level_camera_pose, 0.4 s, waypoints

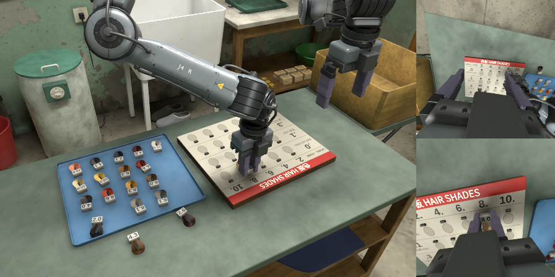R 112 614 643, -1 100 0, -86 -1 -51, 23. L 293 379 629, 0 100 0, -90 0 -45, 94. Base. Camera 1461, 1 62 78, 100 -1 0
R528653411499600500414499449023 L573595407500600500410500455094 B500500500

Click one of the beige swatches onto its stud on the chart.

R528656411500600500414500449000
